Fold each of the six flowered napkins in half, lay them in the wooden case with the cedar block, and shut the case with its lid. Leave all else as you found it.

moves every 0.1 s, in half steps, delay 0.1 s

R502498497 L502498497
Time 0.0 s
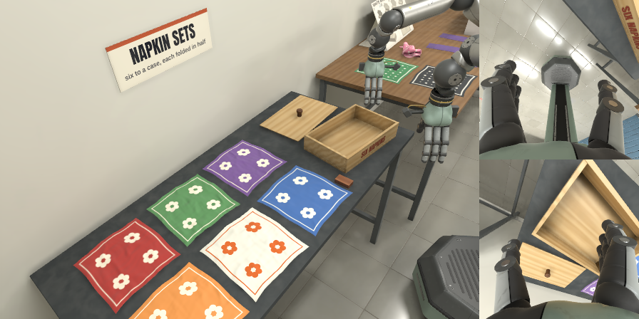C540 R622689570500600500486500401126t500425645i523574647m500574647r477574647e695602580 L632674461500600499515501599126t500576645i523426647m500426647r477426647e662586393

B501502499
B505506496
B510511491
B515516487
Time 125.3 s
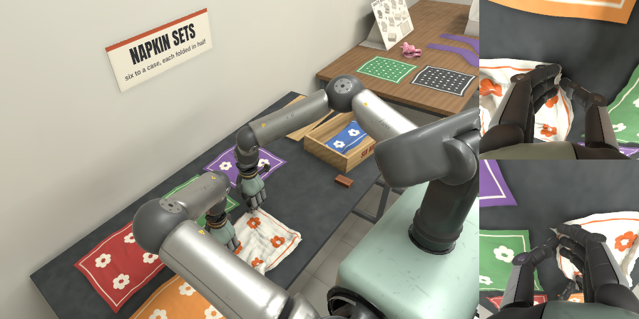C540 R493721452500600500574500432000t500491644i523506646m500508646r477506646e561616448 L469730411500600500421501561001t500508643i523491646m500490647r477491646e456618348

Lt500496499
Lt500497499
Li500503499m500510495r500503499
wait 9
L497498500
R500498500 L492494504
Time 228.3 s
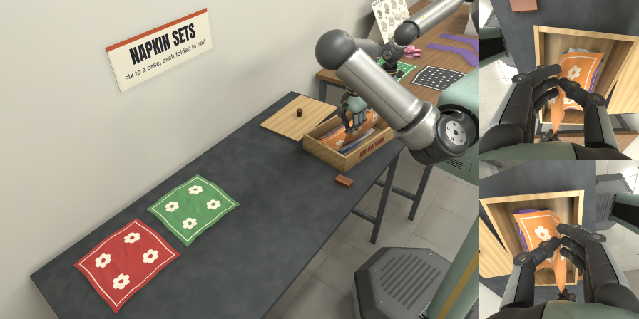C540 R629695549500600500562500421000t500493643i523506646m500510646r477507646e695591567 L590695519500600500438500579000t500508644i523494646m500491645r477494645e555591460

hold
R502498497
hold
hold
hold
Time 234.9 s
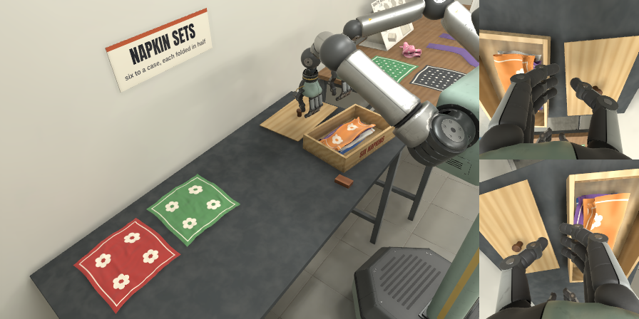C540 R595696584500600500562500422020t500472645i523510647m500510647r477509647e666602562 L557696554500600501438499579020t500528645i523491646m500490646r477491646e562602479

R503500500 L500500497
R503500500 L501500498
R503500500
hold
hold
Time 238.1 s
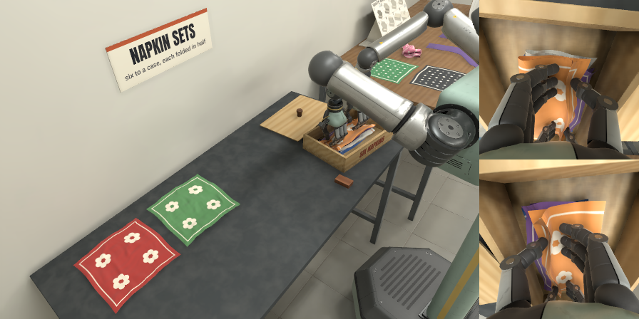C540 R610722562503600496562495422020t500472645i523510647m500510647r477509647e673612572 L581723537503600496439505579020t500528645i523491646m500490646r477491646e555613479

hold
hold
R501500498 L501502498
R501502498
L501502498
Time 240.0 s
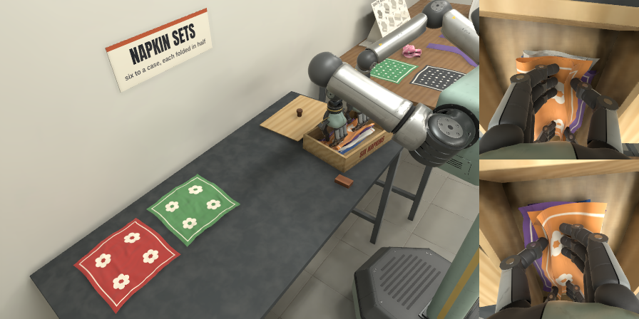C540 R610724562503600496562495422020t500472645i523510647m500510647r477509647e672613572 L581724537503600496439505579020t500528645i523491646m500490646r477491646e555614479

R501500498 L500500497
R501502498 L500502497
R501502498 L501502498
hold
hold
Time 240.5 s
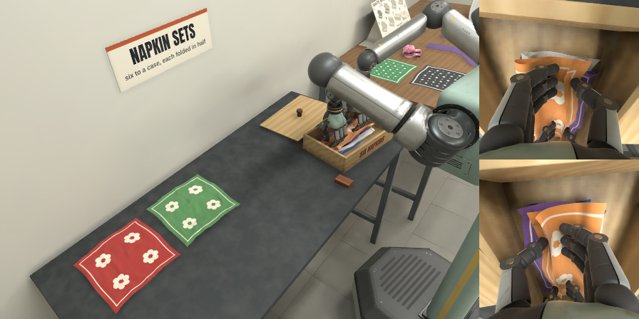C540 R610725562503600496562495422020t500472645i523510647m500510647r477509647e672614572 L581725537503600496439505579020t500528645i523491646m500490646r477491646e554614479

hold
R501502498 L501502498
R501504498 L501504498
hold
hold
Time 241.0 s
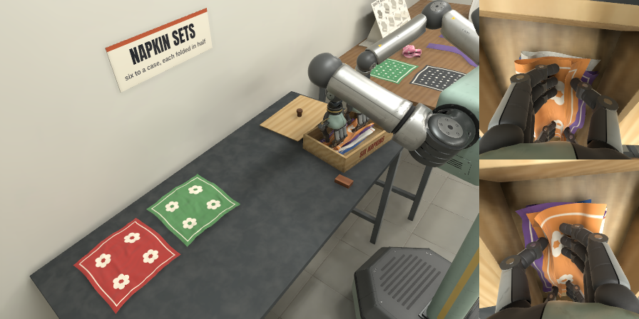C540 R610725562503600496562495422020t500472645i523510647m500510647r477509647e672614572 L581725537503600496439505579020t500528645i523491646m500490646r477491646e554614479

hold
R501500498 L501500498
R501504498 L501504498
hold
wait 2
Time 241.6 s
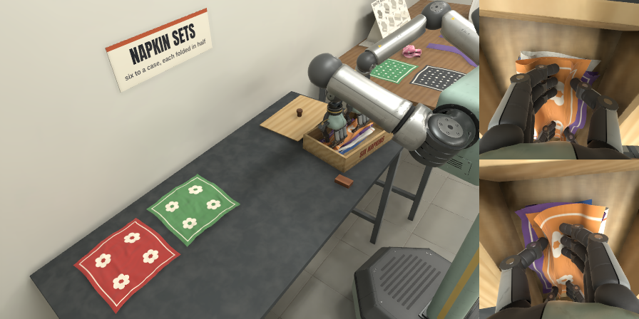C540 R610726562503600496562495422020t500472645i523510647m500510647r477509647e672615572 L581726537503600496439505579019t500527645i523491646m500490646r477491646e554615480

hold
Ri500505500m500505500r500505500
Ri500507499m500507499r500507499
Ri500508499m500507499r500508499
Ri500509500m500509500r500509500
Ri500511501m500510500r500511501
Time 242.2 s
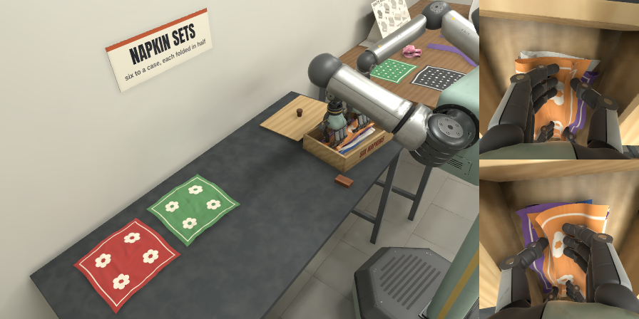C540 R610726562503600496562495422025t500472645i523515646m500515646r477514646e672615572 L581726537503600496439505579019t500527645i523491646m500490646r477491646e554615480

Ri500512501m500511500r500512501
Ri500511501m500511501r500512501
hold
hold
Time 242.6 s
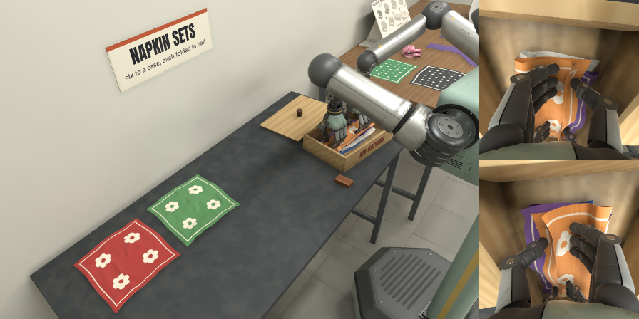C540 R610726562503600496562495422037t500473645i523526646m500527646r477526646e672615572 L581726537503600496439505579019t500527645i523491646m500490646r477491646e554615480

Rm500502500
hold
hold
Rr500501500 Li500492499m500492500r500492499
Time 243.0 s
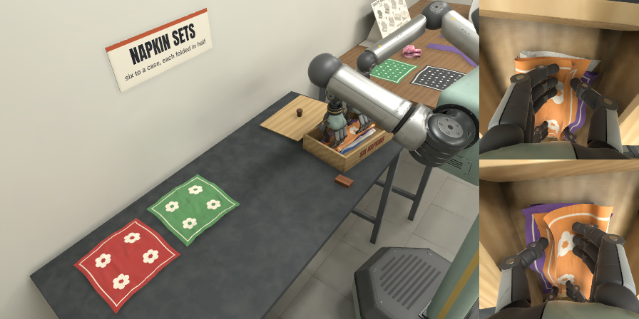C540 R610726562503600496562495422040t500473645i523529647m500530647r477530647e672615572 L581726537503600496439505579019t500527645i523491646m500490646r477491646e554615480

hold
Li500491500m500491500r500491500
Li500489501m500490500r500489501
Li500488501m500489500r500488501
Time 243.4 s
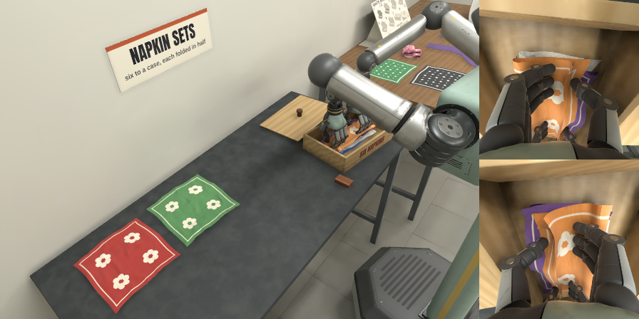C540 R610726562503600496562495422040t500473645i523530647m500530647r477530646e672615572 L581726537503600496439505579026t500527645i523484645m500483646r477484646e554615480

Li500488501m500489501r500488501
hold
Lm500495500
Li500497500
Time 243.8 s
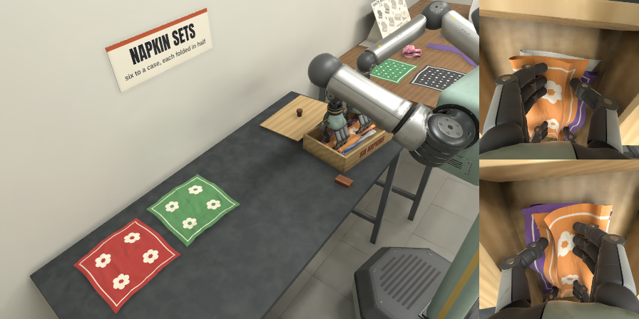C540 R610726562503600496562495422040t500473645i523530647m500530647r477530646e672615572 L581726537503600496439505579038t500527645i523472647m500472647r477471647e554615480

hold
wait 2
Ri500509500m500509500r500509500
Ri500513500m500513500r500514500
Ri500513500m500512500
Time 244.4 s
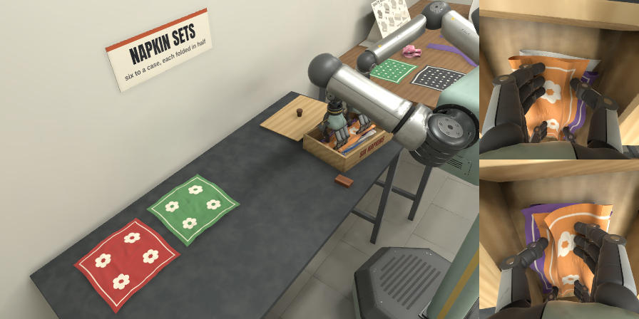C540 R610726562503600496562495422043t500473645i523534647m500534647r477534646e672615572 L581726537503600496439505579040t500527645i523470646m500469646r477470647e554615480

Ri500508500
hold
hold
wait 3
Li500486500m500486500r500487500
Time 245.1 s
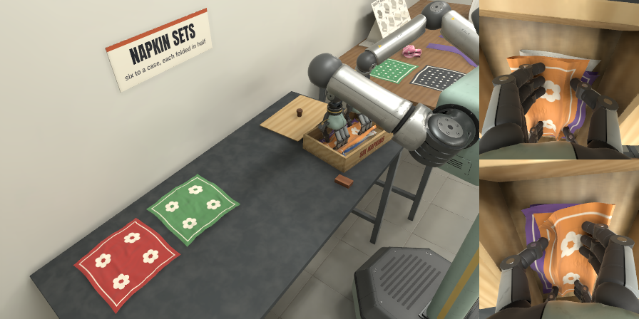C540 R610726562503600496562495421052t500473644i523544647m500543647r477542646e672615572 L581726537503600496439505579040t500527645i523470646m500469646r477470647e554615480

hold
hold
Lm500495500r500494499
hold
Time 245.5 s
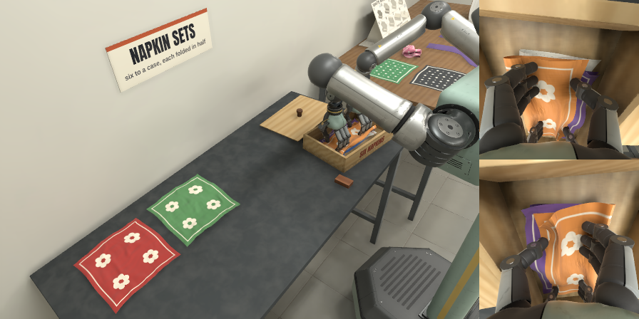C540 R610726562503600496562495421052t500473644i523544647m500543647r477542646e672615572 L581726537503600496439505579052t500527645i523458646m500457646r477458647e554615480

Lr500498500
hold
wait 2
R501486498 L501488496
R501470498 L501472496
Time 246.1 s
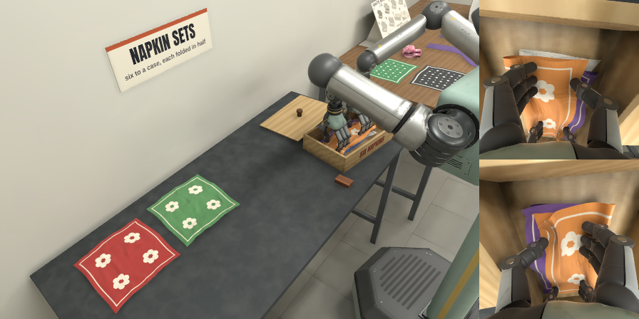C540 R610726562503600496562495422052t500473645i523544647m500543647r477542646e672615572 L581726537503600496439505579053t500527645i523457646m500456646r477456647e554615480

R501454498m500501500 L501454498
R501442498 L503442500
R501438498 L501436498
R499436502502500501500 L496436499
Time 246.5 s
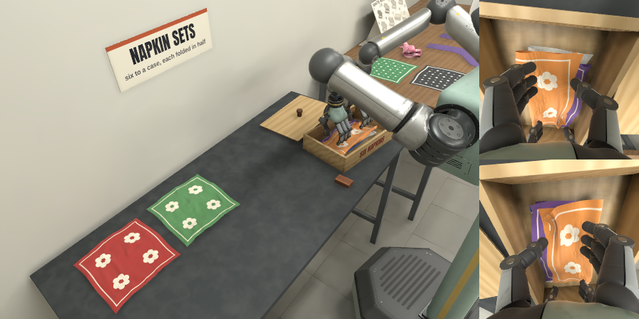C540 R610715562503600496562495422054t500472645i523544647m500544647r477544646e674610571 L581716537503600496439505579054t500528645i523456646m500456646r477455647e555610477

R494438513 L480438508502500501500
R486444524503500502500e500468483 L463442518503500502500
R480454532503500502500 L452452523503500502500
R476462537503500502500 L449464528503500502500e513484502
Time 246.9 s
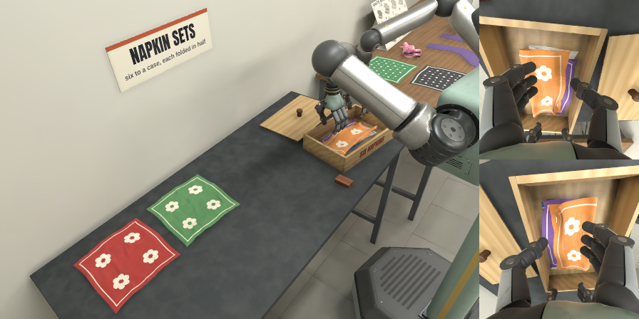C540 R608703566502600498562497422054t500472645i523544647m500544647r477544646e677602568 L575703540502600498439503579054t500528645i523456646m500456646r477455647e555603473

R473474539 L451474532503500502500e516490511
R467478543502500501500 L450480536
R465486546502500501500 L454484538
R462490547 L455488540502500501500
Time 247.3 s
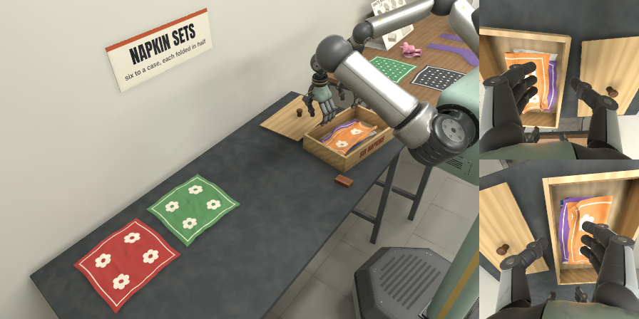C540 R602698575501600499562498421054t500472645i523544647m500544647r477544646e673600565 L565698546501600499438501579054t500528645i523456646m500456646r477455647e558600474

R469492537502500501500 L463492533
R480496525 L475496522
R491498513 L490498508
R499498502502500501500 L500498500
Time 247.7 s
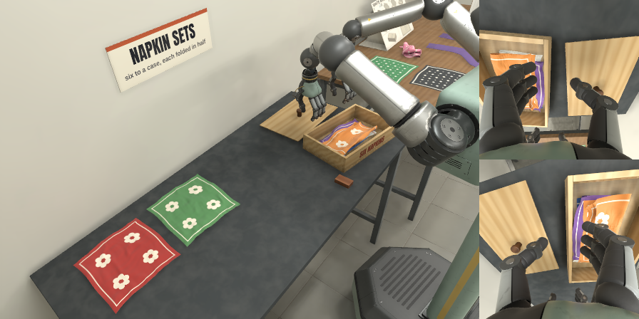C540 R595697584501600500562499421054t500472645i523544647m500544647r477544646e666602562 L556696554501600500438501579054t500528645i523456646m500456646r477455647e562602480

L503498500502500501500
hold
hold
B501503500
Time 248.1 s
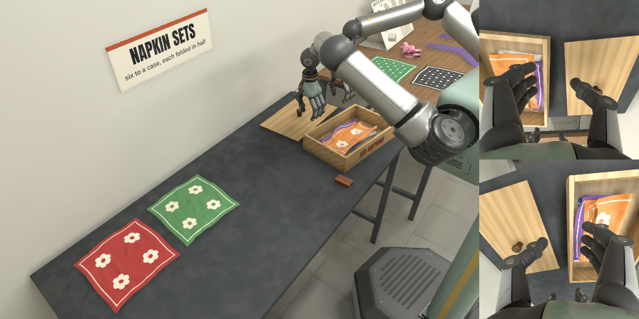C540 R595696584500600500562500421054t500472645i523544647m500544647r477544646e665602562 L557696554500600500438500579054t500528645i523456646m500456646r477455647e562602480

B502509501
B503517503
B505525504
R496498495 B506532504
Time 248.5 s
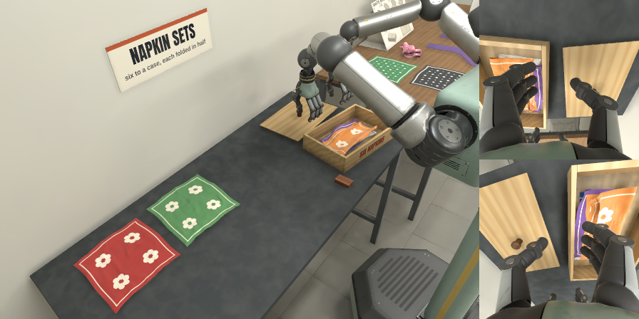C540 R590697582500600500562500422054t500472645i523544647m500544647r477544646e662602561 L552696552500600500438500578054t500528645i523456646m500456646r477455647e558602478

B507538505
B508543506
L502498497 B510548507
B511553508
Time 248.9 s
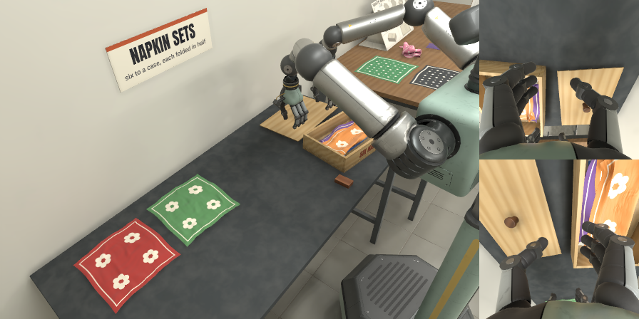C540 R575697573500600500563500423054t500472645i523544647m500544647r477544646e646602553 L537697543500600500437500578054t500528645i523456646m500456646r477455647e544602468

B511558509
B511562509
B512566509
B513567510
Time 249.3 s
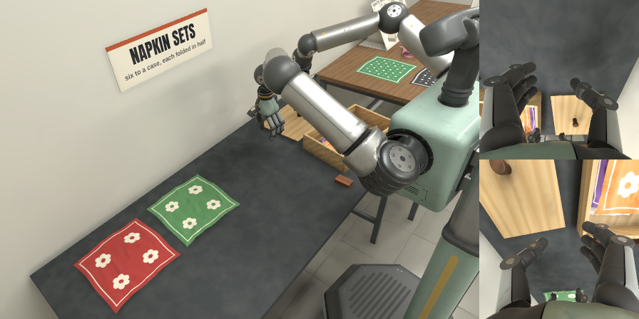C540 R549697559500600500565500424054t500472645i523544647m500544647r477544646e620602540 L512697527500600500435500576054t500528645i523456646m500456646r477455647e521602453

B513570511
B513571510
B514571510
B514570510
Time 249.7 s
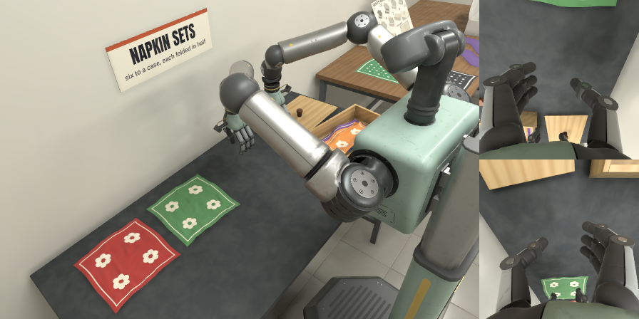C540 R515697538500600500568500427054t500472645i523544647m500544647r477544646e591602524 L479697505500600500432500574054t500528645i523456646m500456646r477455647e493602434

B513569510
B513569510
B512565510
B511562509
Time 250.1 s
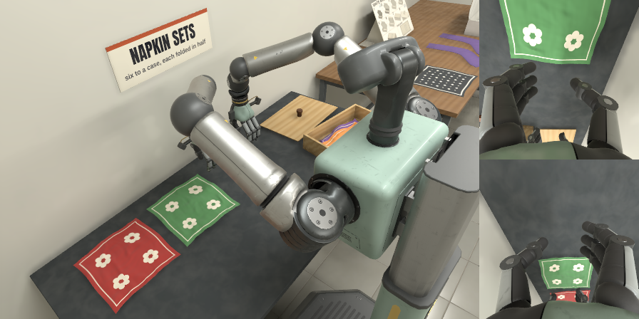C540 R489697521500600500570500428054t500472645i523544647m500544647r477544646e561602507 L454697487500600500430500572054t500528645i523456646m500456646r477455647e467602414

B511557508
B510553508
B509549507
B508543506
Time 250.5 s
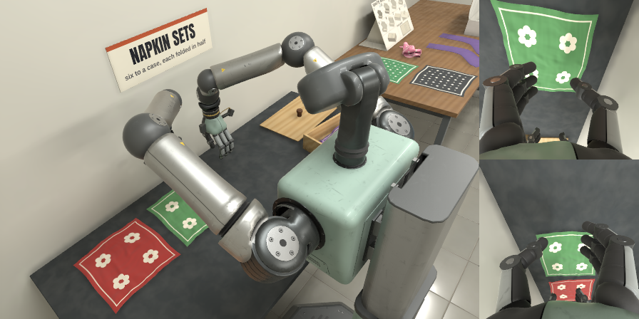C540 R461696502500600500572500431054t500472645i523544647m500544647r477544646e536602492 L427697467501600500428500570054t500528645i523456646m500456646r477455647e444602396

B508537505
B506530505
B505523504
B503517502
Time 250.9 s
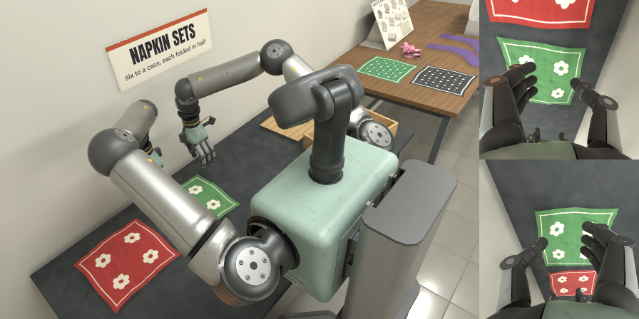C540 R446697491501600500573500432054t500472645i523544647m500544647r477544646e521602482 L413697456501600500427500569054t500528645i523456646m500456646r477455647e430602385

B502510501
hold
hold
hold
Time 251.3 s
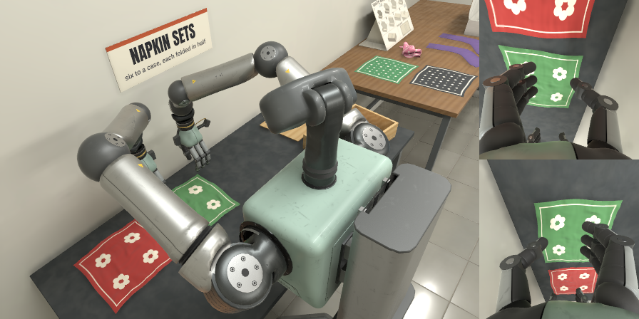C540 R443696489500600500573500432054t500472645i523544647m500544647r477544646e516602479 L410697453500600500427500568054t500528645i523456646m500456646r477455647e426602381

hold
hold
hold
hold
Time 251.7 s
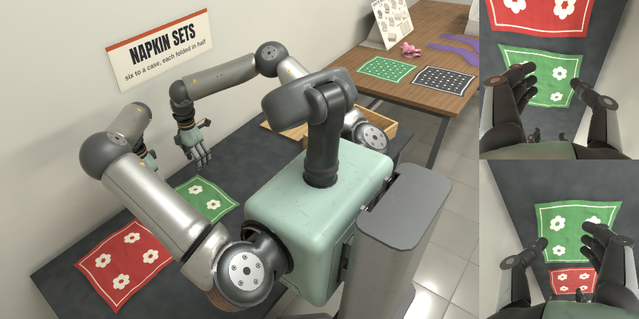C540 R443696489500600500573500432054t500472645i523544647m500544647r477544646e516602479 L410697454500600500427500568054t500528645i523456646m500456646r477455647e426602381

hold
Lt500505500i500503500m500503500r500504500
Lt500518500i500512500m500512500r500513500
Li500509502m500509502r500509502
Li500508502m500508502r500508502
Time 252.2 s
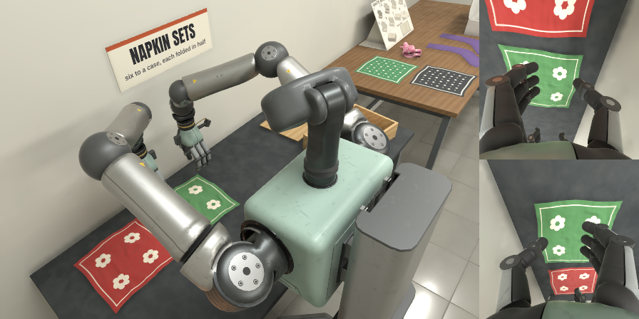C540 R443697489500600500573500432054t500472645i523544647m500544647r477544646e516602479 L410697454500600500427500568056t500536645i523462647m500462647r477462647e426602381

Lt500507500i500508502m500508502r500509502
Li500510501m500510501r500511501
Li500511500m500511500r500512500
Li500512499m500512499r500512499
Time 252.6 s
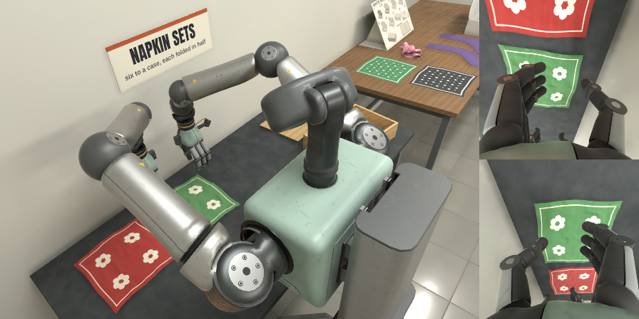C540 R443696489500600500573500432054t500472645i523544647m500544647r477544646e516602479 L410697454500600500427500568056t500545645i523472649m500472649r477473649e426602381

Li500512499m500512499r500512498
Li500512498m500512498r500512498
Li500510498m500510498
Li500506499m500506499
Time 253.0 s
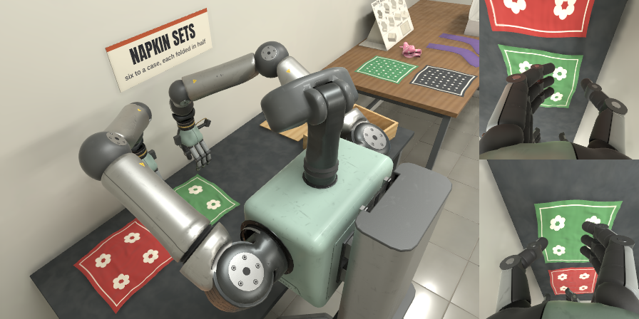C540 R443696489500600500573500432054t500472645i523544647m500544647r477544646e516602479 L410697454500600500427500568042t500546645i523486647m500486647r477487647e426602381

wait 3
L502498497
hold
hold
Rt500488500i500490500m500491500r500491500
Rt500482500i500488501m500489501r500489501
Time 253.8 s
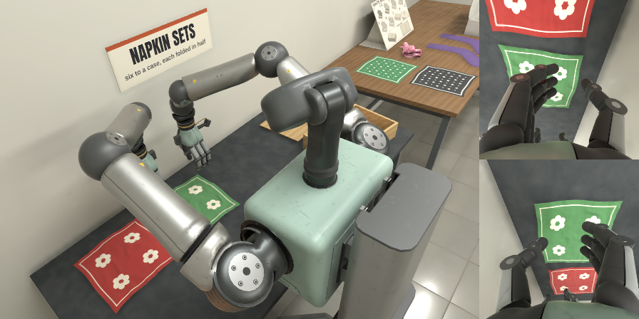C540 R443696489500600500573500432054t500472645i523544647m500544647r477544646e516602479 L410696454500600500427500568038t500546645i523490647m500490647r477490647e426602381

Ri500491502m500491502r500492502
Ri500491502m500491502r500492502
Rt500495500i500490501m500490501r500491501
Ri500489500m500489500r500489500
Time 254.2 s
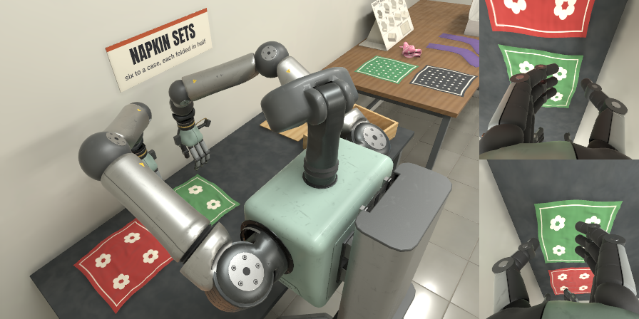C540 R443696489500600500573500432059t500457645i523533649m500533649r477534648e516602479 L410696454500600500427500568038t500546645i523490647m500490647r477490647e426602381

Ri500488499m500488499r500489500
Ri500488499m500488499r500489500
Ri500488498m500488498r500489499
Ri500491498m500490498r500489498
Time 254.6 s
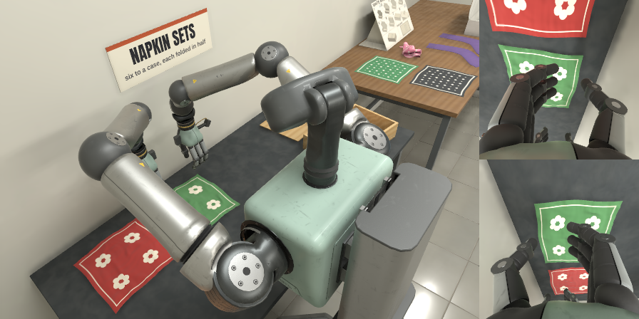C540 R443696489500600500573500432047t500455645i523519648m500520648r477521649e516602479 L410696454500600500427500568038t500546645i523490647m500490647r477490647e426602381

Ri500494499
Rr500495499
hold
hold
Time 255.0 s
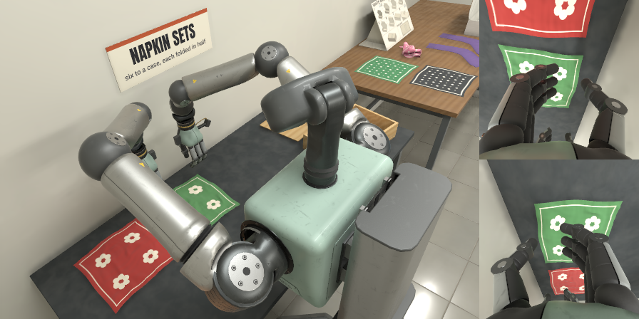C540 R443696489500600500573500432038t500455645i523510647m500510646r477510647e516602479 L410696454500600500427500568038t500546645i523490647m500490647r477490647e426602381

hold
R502498497
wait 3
R499510504 L499512504
R498526513 L496526512
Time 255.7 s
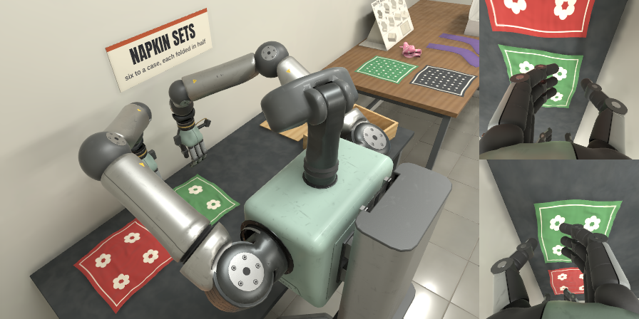C540 R443697489500600500573500432038t500455645i523510647m500510646r477510647e516602479 L410697454500600500427500568038t500546645i523490647m500490647r477490647e426602381

R495542521 L492542521e500546534
R492552526e479552512 L492552526e501558540
R493558524 L493558524498498499500
R496560519500502500500 L493560520
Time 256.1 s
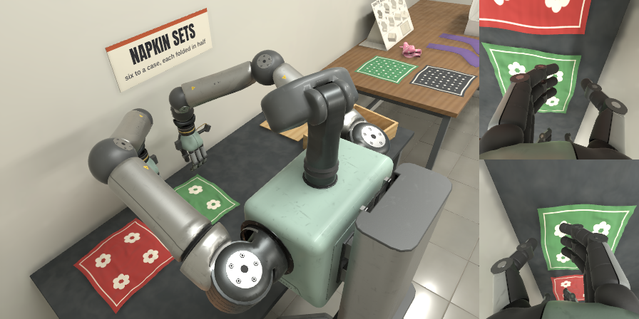C540 R441707494500600500573500432038t500455645i523510647m500510646r477510647e513609480 L408707459501600500427501568038t500546645i523490647m500490647r477490647e426610387

R498558513e482556509 L496560512e502558528
R499560509e484560509 L500560507e500560524
R499562504 L500562503
R500560500 L500558500
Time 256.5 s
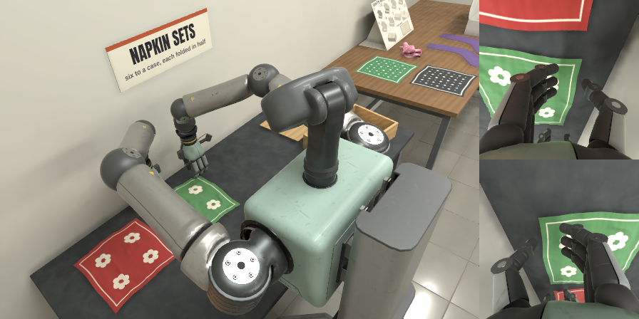C540 R441718497501600500573499431038t500455645i523510647m500510646r477510647e511620483 L407719462501600499427501568038t500546645i523490647m500490647r477490647e426622392

R501548498499500502500 L501546498
R502532497 L502532497
R504516498 L501516498
hold
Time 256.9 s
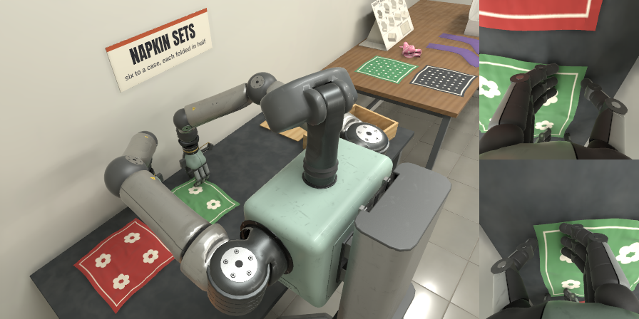C540 R441730497500600499573499431038t500455645i523509647m500510646r477510647e509627483 L407730462501600499427501568038t500546645i523490647m500490647r477490647e426628394

hold
hold
Lt500490500
Lt500480501
Lt500480501
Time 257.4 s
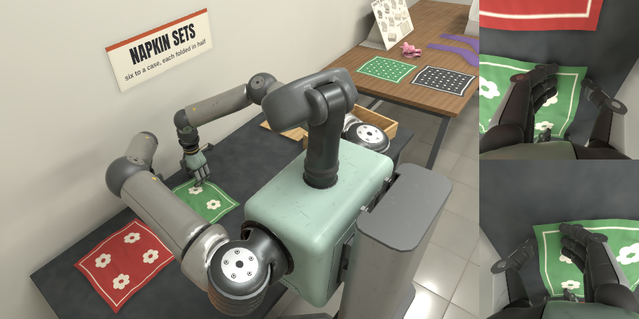C540 R441730497500600499573500431038t500455645i523509646m500510646r477509647e509628484 L407730462501600499427501568038t500546645i523490647m500490647r477490647e426629394

Lt500481500
Lt500480498
Lt500479496
Lt500479495
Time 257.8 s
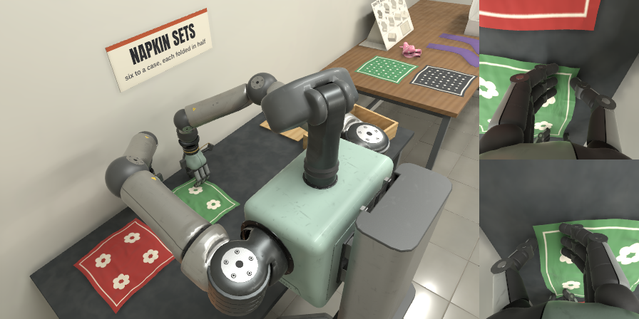C540 R441730497500600499573499431038t500455645i523509646m500510646r477509647e509628483 L407730462500600500427500568019t500527646i523490647m500490647r477490647e426629394

Lt500480494
Lt500486496
Lt500495499
Lt500498500
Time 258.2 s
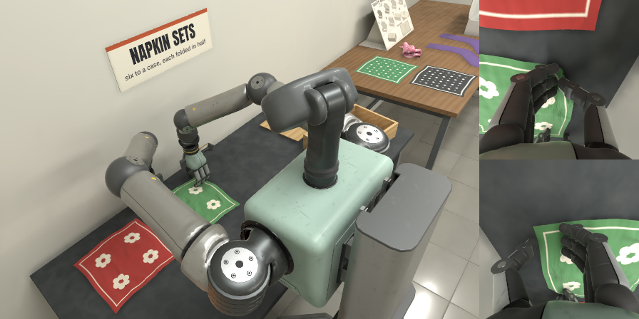C540 R441730497500600499573499431038t500455645i523509646m500510646r477509647e509628483 L407730462501600500427501568000t500506642i523491647m500489647r477490647e426629394

hold
Rt500509500 Lt500499500
Rt500519501
Rt500519501
Rt500519500
Rt500519498
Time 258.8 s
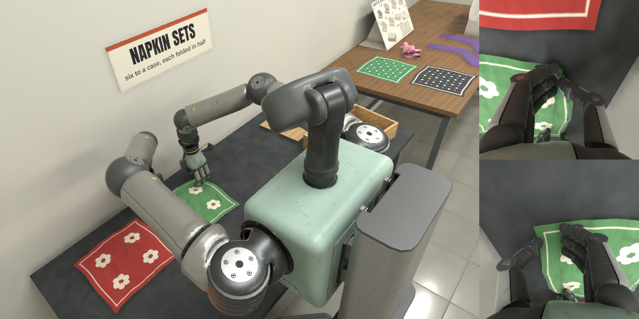C540 R441730497500600500573500431026t500466646i523509647m500510646r477509647e509627484 L407730462501600500427501568000t500506643i523491647m500489647r477490647e426629394

Rt500520497
Rt500520496
Rt500519495
Rt500515496
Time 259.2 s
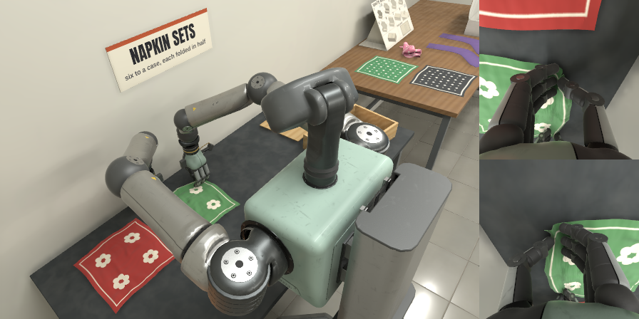C540 R441730498500600500573500431007t500486644i523509647m500510646r477509647e509627484 L407730462501600500427501568000t500506643i523491647m500489647r477490647e426629394

Rt500506499
hold
Rt500502499
hold
Lt500511502
Lt500516502
